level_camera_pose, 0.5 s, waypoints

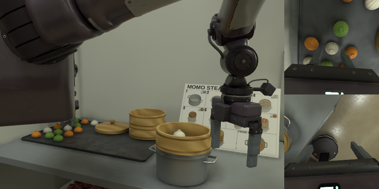R 211 217 574, 0 100 0, 38 0 -93, 110. L -383 352 1311, 0 100 0, 97 0 -23, 52. Base. Camera 400, 0 15 99, 100 -1 0
R553554393500600500538500407110 L404588578500600500597500477052 B500500500

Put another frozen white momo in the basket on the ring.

L404595578500600500597500477052
